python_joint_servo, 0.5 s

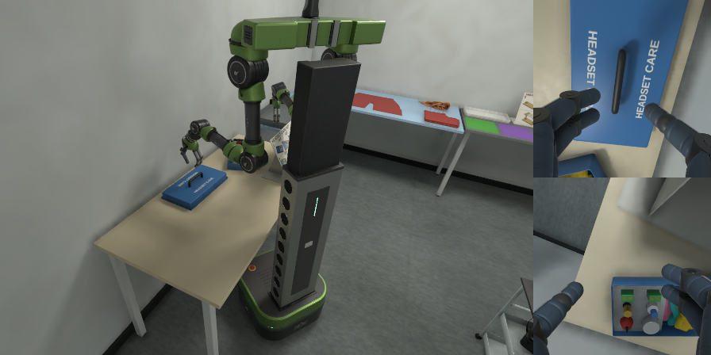R joints 2 19 89 -15 -71 -157, 638 -265 235, 0 0 -100, -90 43 0, 80, tips 0 -49 146, 12 48 147, -12 48 147. L joints 23 -12 116 -10 -65 -165, 414 385 173, 0 0 -100, 80 59 0, 45, tips 0 31 146, 12 -30 146, -12 -30 147. Torso joints 786. Base. Camera -943 742 1014, 71 -43 -56, -49 -87 6
right.servo_j([0.040, 0.337, 1.548, -0.266, -1.242, -2.739])
right.gripper.move(0.080)
right.move_thumb(0.000, -0.049, 0.146)
right.move_index(0.012, 0.048, 0.147)
right.move_middle(-0.012, 0.048, 0.147)
left.servo_j([0.398, -0.207, 2.016, -0.169, -1.129, -2.886])
left.gripper.move(0.045)
left.move_thumb(0.000, 0.031, 0.146)
left.move_index(0.012, -0.030, 0.146)
left.move_middle(-0.012, -0.030, 0.147)
torso.move(0.786)
base.move(0.000, 0.000, 0.000)

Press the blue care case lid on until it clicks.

right.servo_j([0.035, 0.330, 1.563, -0.269, -1.249, -2.737])
right.move_thumb(0.000, -0.050, 0.145)
left.servo_j([0.408, -0.210, 2.020, -0.161, -1.126, -2.896])
left.gripper.move(0.044)
left.move_thumb(0.000, 0.032, 0.146)
left.move_index(0.012, -0.031, 0.147)
left.move_middle(-0.012, -0.031, 0.147)
